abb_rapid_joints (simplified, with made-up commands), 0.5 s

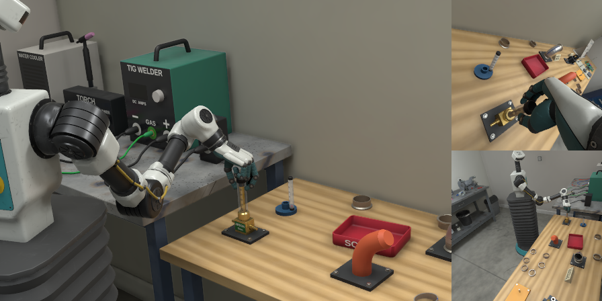R joints 36 -1 73 -38 -99 70, 550 -320 154, -1 0 -100, 20 -98 -1, 18, tips 16 30 124, 24 62 125, 6 63 125, -9 40 62, -21 39 56. Torso joints 453. Base. Camera -1141 -977 916, 87 36 -34, 35 -93 -8
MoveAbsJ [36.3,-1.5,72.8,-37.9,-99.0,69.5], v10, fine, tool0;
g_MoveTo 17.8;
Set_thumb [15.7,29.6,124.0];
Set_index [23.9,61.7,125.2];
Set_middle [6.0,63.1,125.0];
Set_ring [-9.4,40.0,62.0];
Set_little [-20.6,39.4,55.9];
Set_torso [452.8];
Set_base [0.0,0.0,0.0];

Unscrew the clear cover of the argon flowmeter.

MoveAbsJ [24.6,11.4,96.6,2.8,-85.2,13.1], v400, fine, tool0;
g_MoveTo 2.8;
Set_thumb [15.7,43.4,120.0];
Set_index [22.8,53.6,123.0];
Set_middle [5.9,56.9,122.7];
Set_ring [-10.3,39.8,57.5];
Set_little [-20.6,39.7,53.1];
Set_base [-0.1,-0.1,0.0];
